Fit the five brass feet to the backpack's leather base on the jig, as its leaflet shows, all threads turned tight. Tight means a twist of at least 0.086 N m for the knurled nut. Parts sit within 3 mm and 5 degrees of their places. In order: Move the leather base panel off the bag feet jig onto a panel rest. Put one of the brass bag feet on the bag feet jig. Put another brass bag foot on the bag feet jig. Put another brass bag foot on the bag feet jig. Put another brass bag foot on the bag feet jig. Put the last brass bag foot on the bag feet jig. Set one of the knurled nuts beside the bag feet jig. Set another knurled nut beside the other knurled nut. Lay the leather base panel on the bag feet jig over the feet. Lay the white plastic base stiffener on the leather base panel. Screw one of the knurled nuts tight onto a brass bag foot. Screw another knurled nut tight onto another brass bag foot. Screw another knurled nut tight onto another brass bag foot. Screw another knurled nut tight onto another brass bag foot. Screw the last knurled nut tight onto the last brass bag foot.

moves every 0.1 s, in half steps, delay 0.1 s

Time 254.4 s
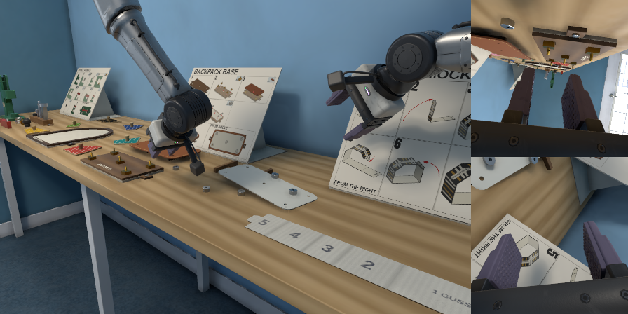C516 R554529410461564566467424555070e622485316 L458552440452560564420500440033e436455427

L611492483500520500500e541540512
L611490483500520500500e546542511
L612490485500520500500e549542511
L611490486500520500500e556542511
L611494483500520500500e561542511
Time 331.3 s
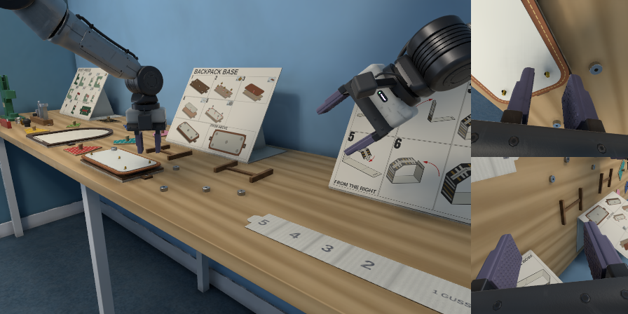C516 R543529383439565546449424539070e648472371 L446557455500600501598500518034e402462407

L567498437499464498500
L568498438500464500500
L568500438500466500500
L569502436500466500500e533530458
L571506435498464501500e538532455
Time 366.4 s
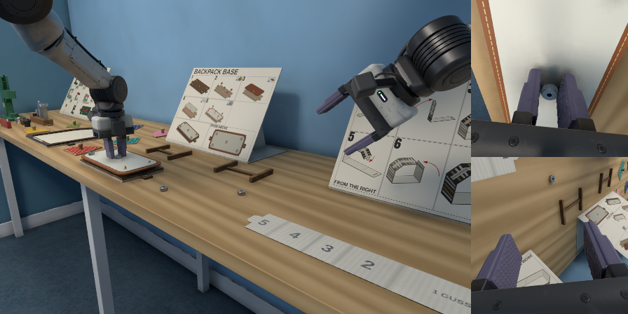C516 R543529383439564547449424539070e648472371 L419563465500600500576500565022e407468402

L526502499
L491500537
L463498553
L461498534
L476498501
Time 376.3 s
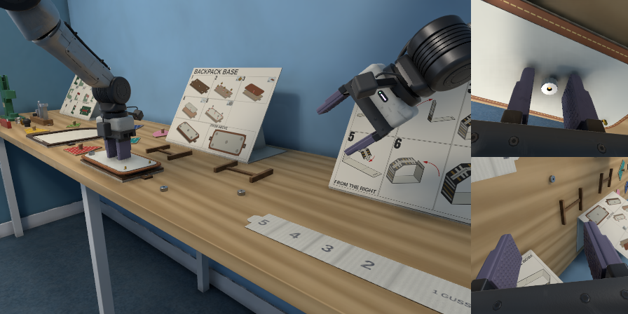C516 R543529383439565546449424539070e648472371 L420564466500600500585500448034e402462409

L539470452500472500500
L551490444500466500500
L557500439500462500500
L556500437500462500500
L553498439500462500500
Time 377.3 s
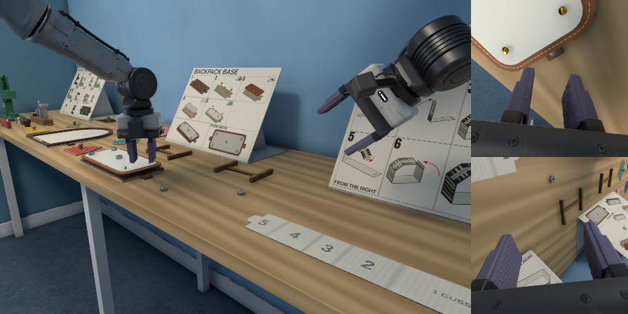C516 R543529383439565546449424539070e648472371 L446558436500600500600500508034e404463386

L561520433500474500500
L548520448500484500500
L524512471500492500500
L508504489
hold
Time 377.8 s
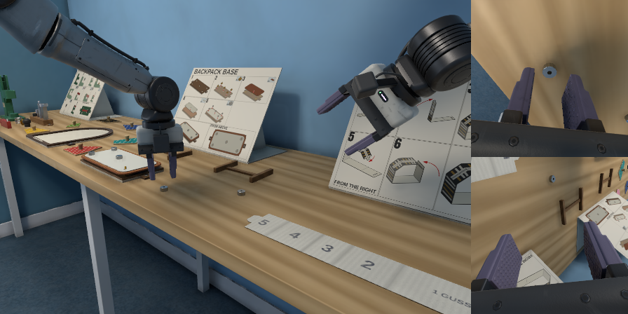C516 R543529383439565546449424539070e648472371 L460563421500600500596500529034e413469374

hold
L500516500
L500532500
L503534501
L500528500
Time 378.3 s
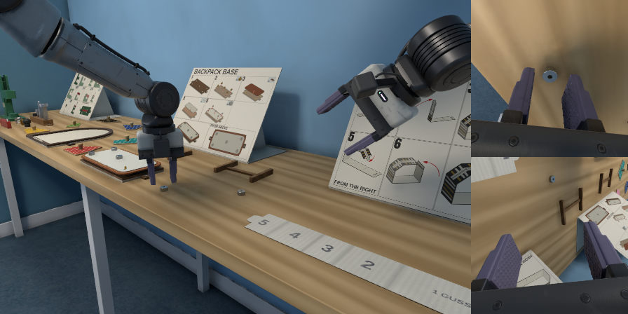C516 R543529383439565546449424539070e648472371 L460566421500600500596500529034e415471374

L500516500
L500506500
hold
hold
L500498500498498501475
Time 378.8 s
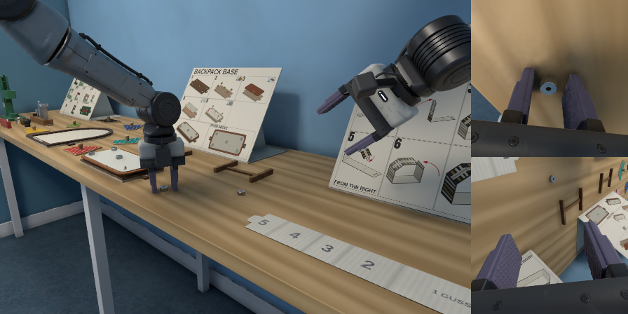C516 R543529383439565546449424539070e648472371 L460570421500600500596500529034e417473375

hold
L500500500500500500500
hold
hold
hold
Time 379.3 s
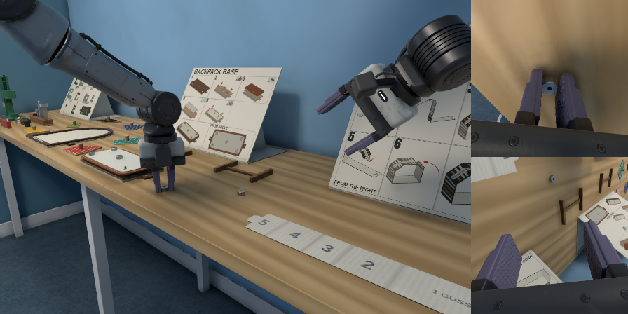C516 R543529383439565546449424539070e648472371 L460570421500600500596500529017e417473375

hold
hold
L497470504500498500500e480484505
L495442509500494500500
L484438527500484500500
L480452545499472498500
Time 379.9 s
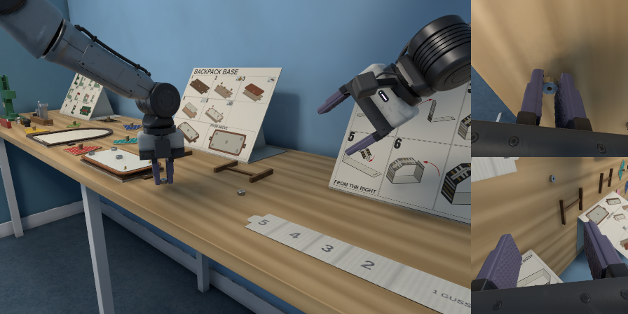C516 R543529383439564546449424539070e648472371 L460564422500600500595500531017e413469375

L476470556500466500500
L472484558500466500500
L471492560500466500500
L470496563500464500500
L467500569500464500500
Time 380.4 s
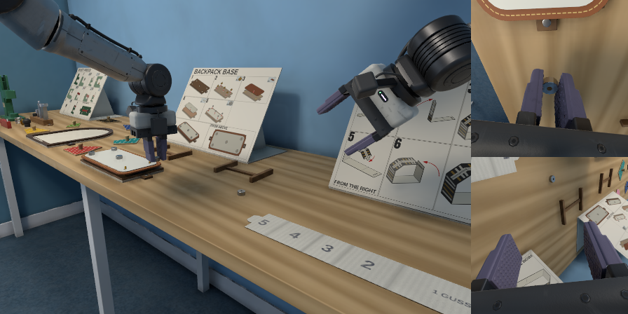C516 R543529383439565546449424539070e648472371 L453556436500600499582500557017e411469379

L465506575503468501500
L468512571503474501500
L473514555500484500500
L486510531500492500500
hold
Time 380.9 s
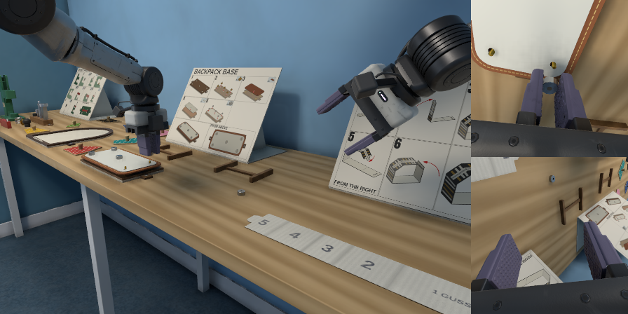C516 R543529383439565547449424539070e648472371 L444558454500600500564500577017e415475387

hold
L499500498
hold
hold
hold
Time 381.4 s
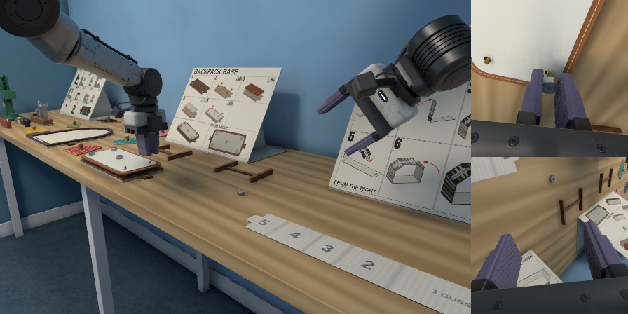C516 R543529383439564546449424539070e648472371 L443559455500600500563500578017e415475388

L502510499
L503520496498500501500
L503518496
L500512500
L498510501
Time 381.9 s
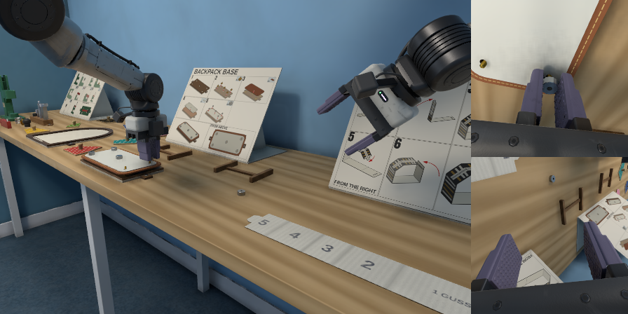C516 R543529383439565546449424539070e648472371 L444562455500600499563500578017e417477388

L500508500
L500504500
hold
hold
L500502500500546500500
L500502500500592500500
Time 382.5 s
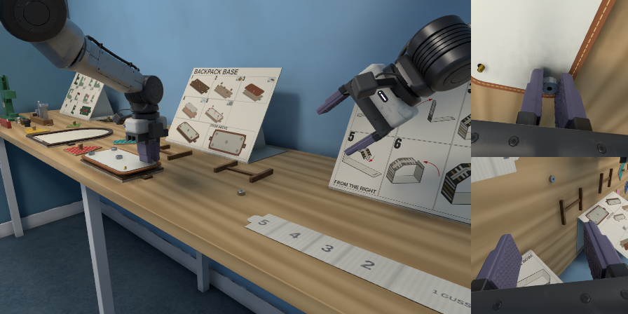C516 R543529383439565546449424539070e648472371 L444563455500600500563500578017e418477388

L498502501500608500500
L500502500500610500500
L500502500500612500500
L500502500500604500510
L500502500500564500505
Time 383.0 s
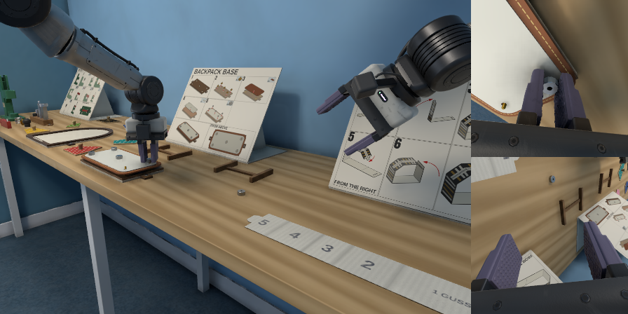C516 R543529383439564546449424539070e648472371 L444563455500600500600500493016e408470398

hold
hold
L502502499500500500500
L503500501
L499500498
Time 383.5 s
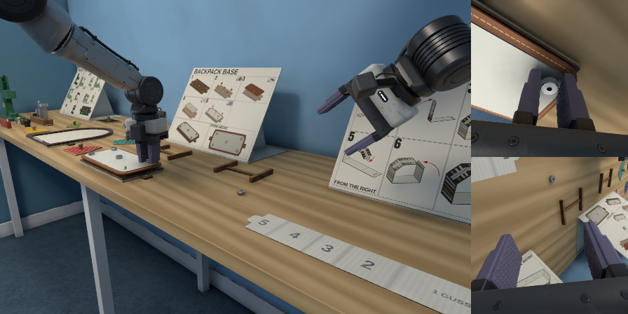C516 R543529383439565546449424539070e648472371 L444563455500600500594500465021e407468401

L487500486
L478502473
L493502472e489488492
L514502489
L530500530
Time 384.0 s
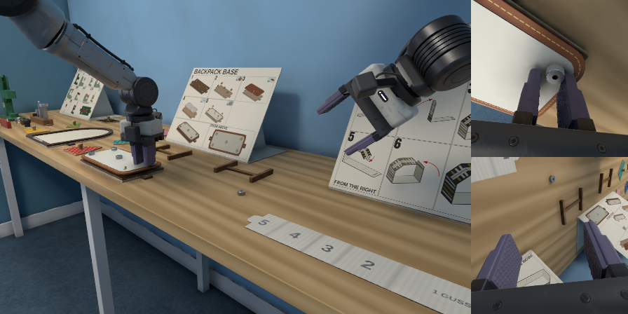C516 R543529383439565546449424539070e648472371 L442564450500600500594500465021e405466399

L532500562
L513502556
L488502521
L470500470
L470500437
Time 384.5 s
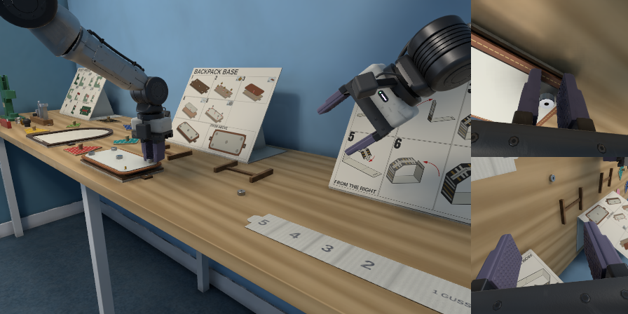C516 R543529383439565547449424539070e648472371 L445564460500600500594500465021e408469404

L489500445
L511500477
L532500529
L532500562
L513500556
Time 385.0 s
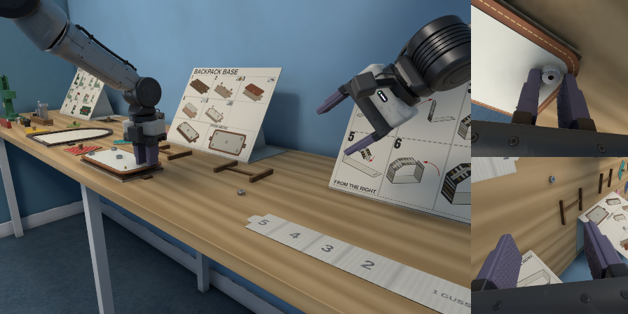C516 R543529383439564546449424539070e648472371 L444564452499600500594501465022e406468400

L489500523
L470500470
L470500437
L488502443
L511502477
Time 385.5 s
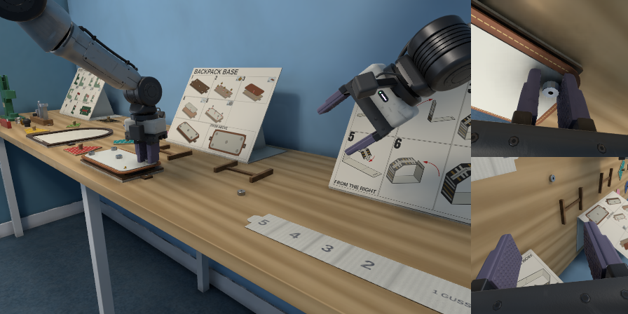C516 R543529383439565546449424539070e648472371 L442564453500600500594500465022e405467400

L532500529
L530500563
L513500556
L489500523
L471500472
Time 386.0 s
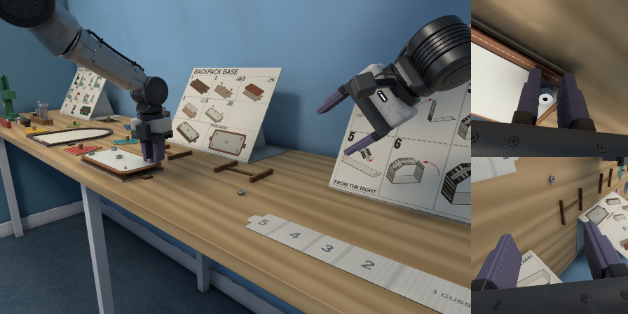C516 R543529383439564547449424539070e648472371 L446564459500600500594500465021e409470404

L468500438
L486500444
L512500479
L532500529
L532500562
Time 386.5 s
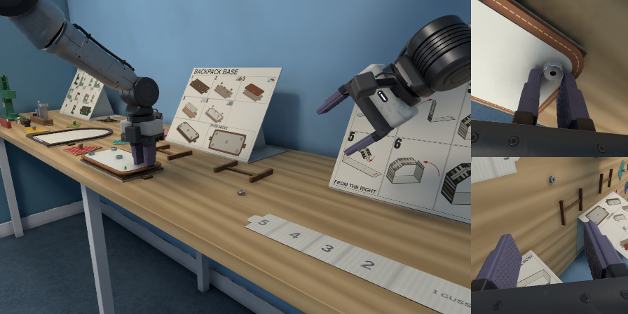C516 R543529383439564546449424539070e648472371 L443564450500600500594500465021e405467399

L513500556
L490500525
L477500489
L478500468
L485502474
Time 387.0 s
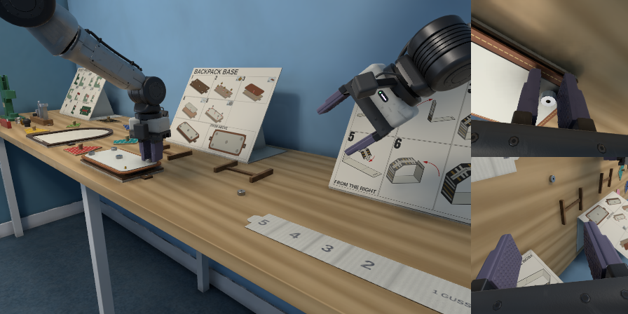C516 R543529383439565546449424539070e648472371 L444564459500600500594500465022e408469403

L490500489
hold
hold
L489500486
L486500471
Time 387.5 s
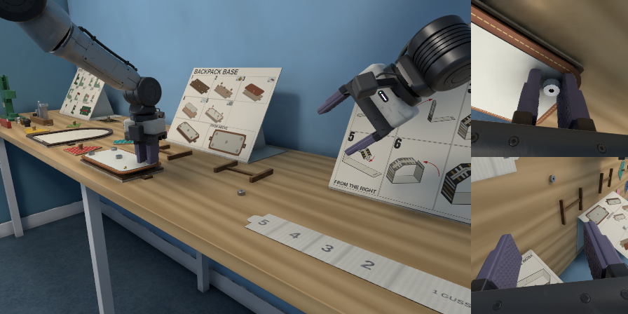C516 R543529383439565546449424539070e648472371 L443564455500600500594500465022e406468401

L498500472
L514500489
L531500527
L530500557
L514500551
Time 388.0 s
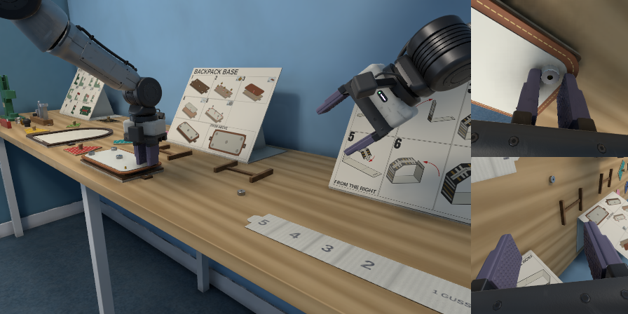C516 R543529383439564546449424539070e648472371 L444564452499600500594501465022e407468400

L488500521
L473500475
L470500443
L488500448
L512500479
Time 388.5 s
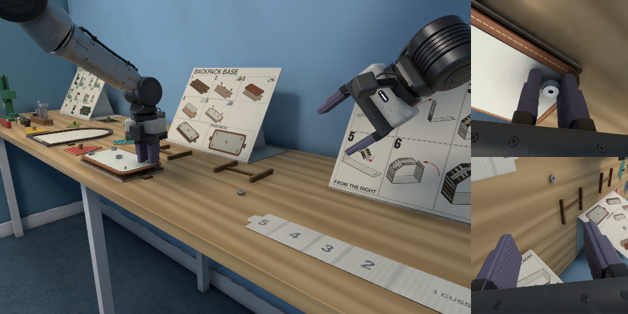C516 R543529383439565546449424539070e648472371 L442564453500600500594500465021e406467400

L531500527
L530500559
L514500551
L490500520
L472500474
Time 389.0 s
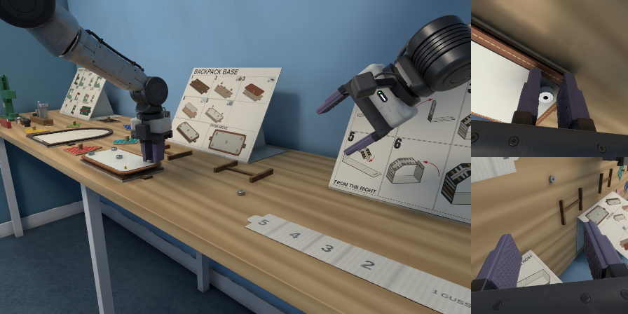C516 R543529383439564547449424539070e648472371 L446564459499600500594501465021e409470403

L470500443
L489500450
L512500479
L530500525e514516520
L530500557
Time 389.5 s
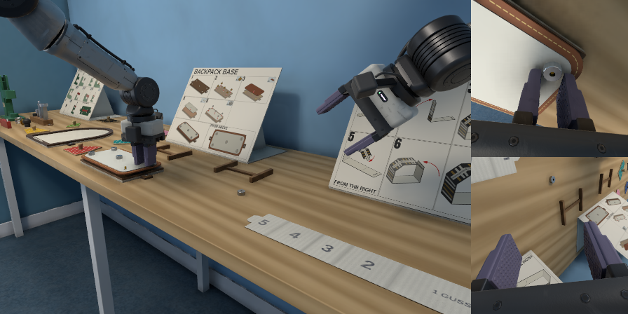C516 R543529383439564546449424539070e648472371 L443564450500600500594500465021e406467398

L514500551
L491500522
L472500474
L470500443
L488500448
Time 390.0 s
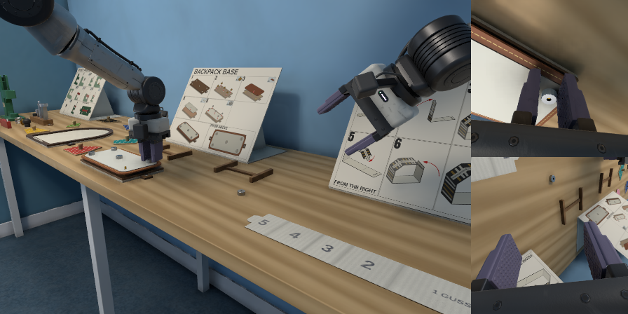C516 R543529383439565547449424539070e648472371 L444564457500600500594500465022e407468402

L512500479
L530500525
L530500557
L514500553
L491500522
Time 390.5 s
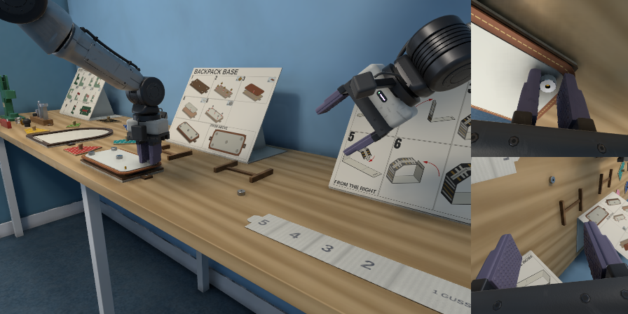C516 R543529383439564546449424539070e648472371 L445564456499600500594501465022e408469402

L472500474
L470500443
L486500449
L511500477
L529500524
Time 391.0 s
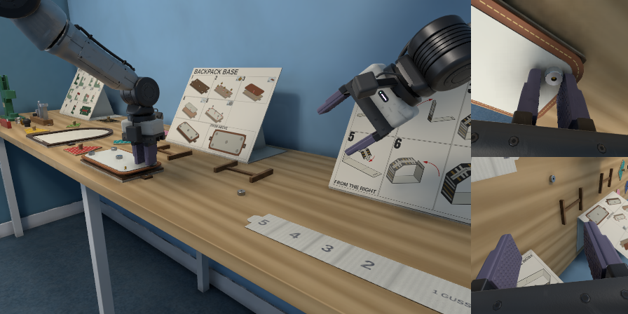C516 R543529383439565546449424539070e648472371 L442564451500600500594500465021e405466399

L532502558
L519500558
L494500529
L480500492
L480500472
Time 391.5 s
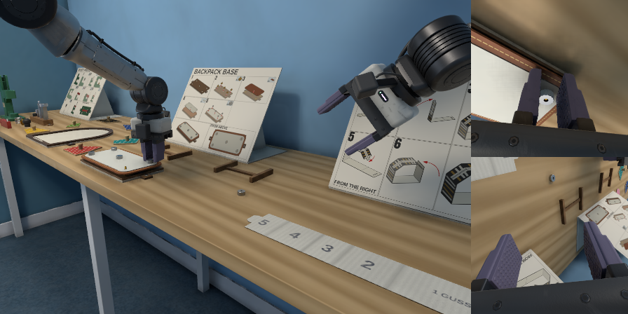C516 R543529383439565547449424539070e648472371 L445564459499600500594500465021e408470404

L483500475
hold
hold
L493500499
L492500497
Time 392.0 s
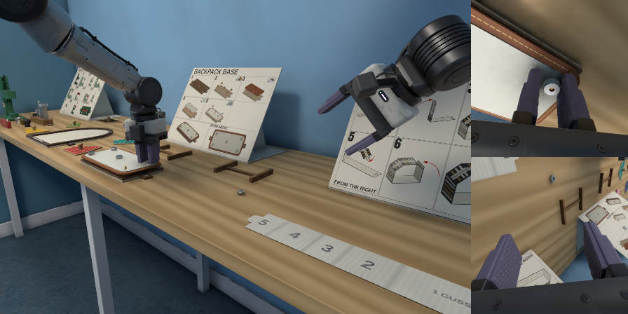C516 R543529383439565546449424539070e648472371 L443564455500600500594500465022e407468401

L486500485
L485498474
L497500475
L513500485
L528500522
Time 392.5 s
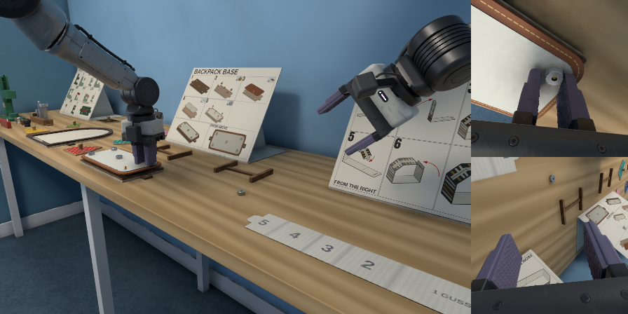C516 R543529383439564546449424539070e648472371 L442564451500600500594500465021e405467399

L528500553
L514500549
L492500524
L474500477
L472498447
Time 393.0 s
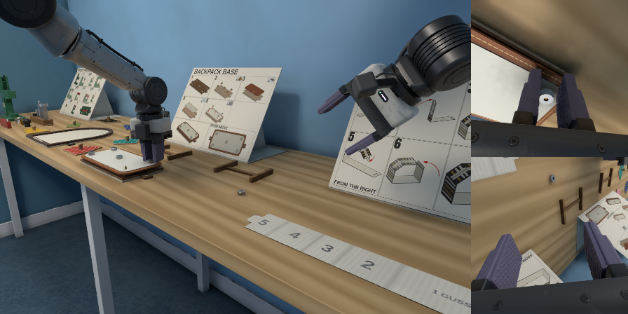C516 R543529383439565547449424539070e648472371 L445564459500600500594500465021e408470403

L489500450
L511502477
L529500524
L528500553
L515500550
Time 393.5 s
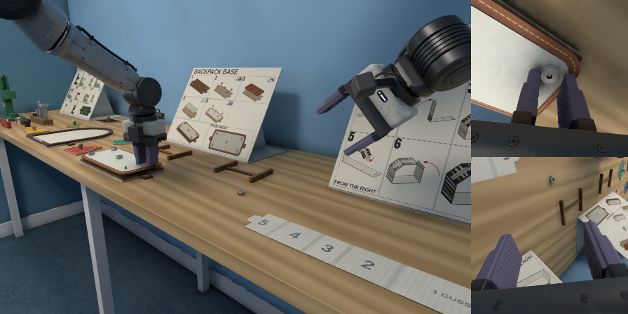C516 R543529382439564546449424539070e648472371 L444564452499600500594501465022e407468399

L492500524
L474500479
L472498447
L489500450
L511500477
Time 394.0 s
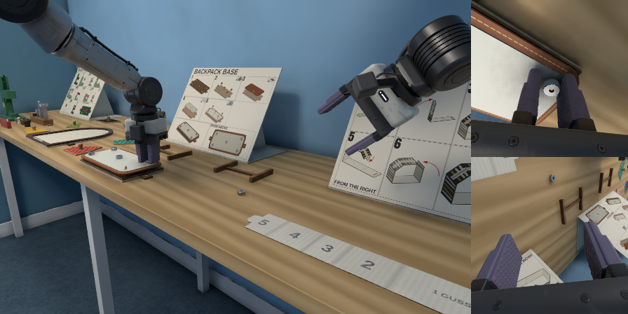C516 R543529383439565547449424539070e648472371 L443564454500600500594500465022e406467400

L528500522
L528500553
L514500549
L492500524
L479500493
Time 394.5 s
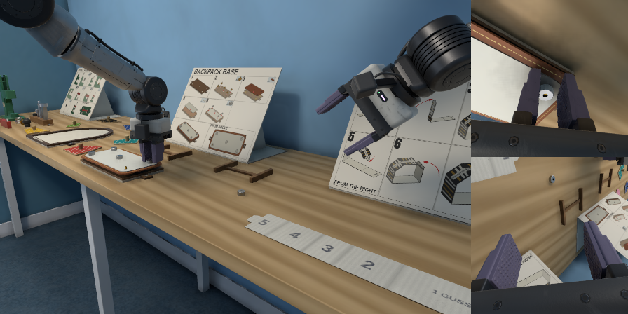C516 R543529383439565547449424539070e648472371 L446564458499600500594501465021e409470403

L481500474500500500479
L491500476
L502500486
hold
hold
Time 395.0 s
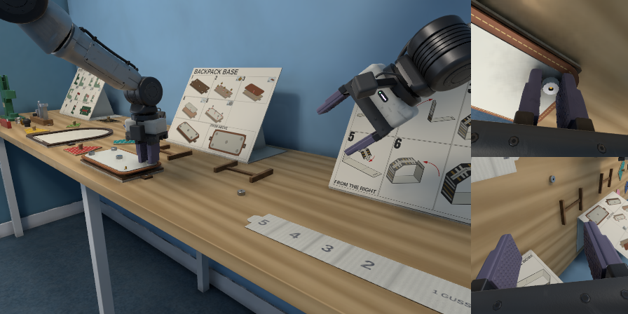C516 R543529383439565546449424539070e648472371 L444564455500600500594500465016e407469401

hold
hold
hold
L502500499500546500500
L502500499500592500500
L500500500500486500500
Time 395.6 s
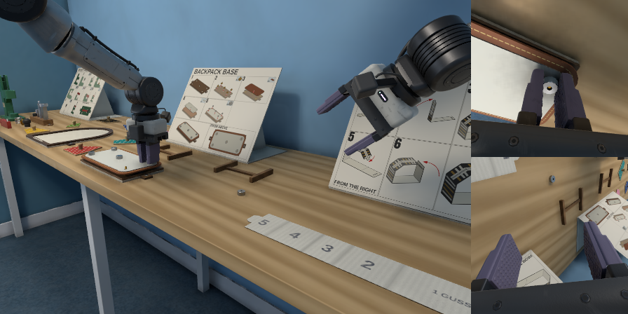C516 R543529383439564546449424539070e648472371 L444564455500600500583501444017e406468402

hold
hold
hold
hold
L500500500500546500500
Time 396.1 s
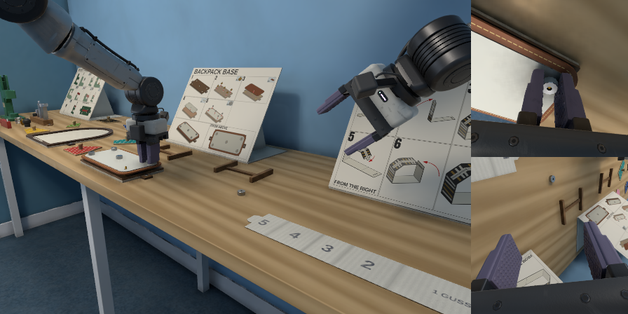C516 R543529383439564546449424539070e648472371 L444564455500600500591501458016e407468401

L500500500500586500500
L500500500500564500500
L500500500500524500500
hold
hold
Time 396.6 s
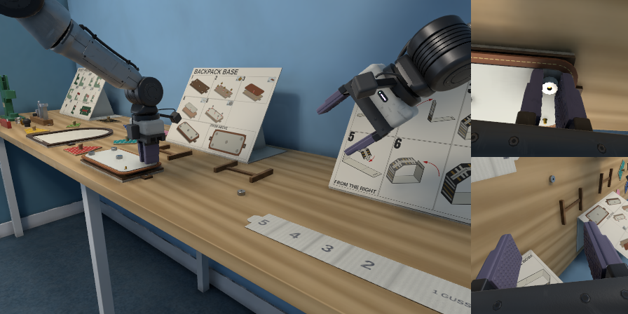C516 R543529383439564546449424539070e648472371 L444564455500600500566500425017e405466405

L500500500500500500517
hold
hold
hold
hold
hold
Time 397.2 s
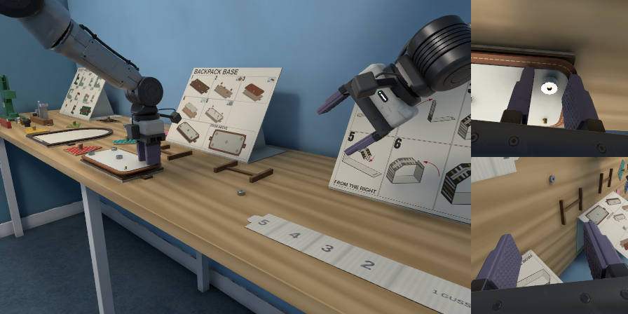C516 R543529383439565546449424539070e648472371 L444564455500600500566500425034e405466405

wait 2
L515480490500490500500
L533464477500480500500
L548472466500472500500
L556490460500466500500
L562498459500462500500
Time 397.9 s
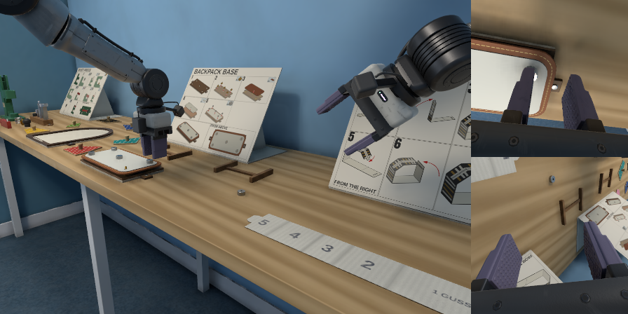C516 R543529383439564546449424539070e648472371 L450558451500600500575501434034e404466401

L563498456500462500500
L561498457500462500500
L561500457500462500500
L562500459500464500500
L562498459499464498500
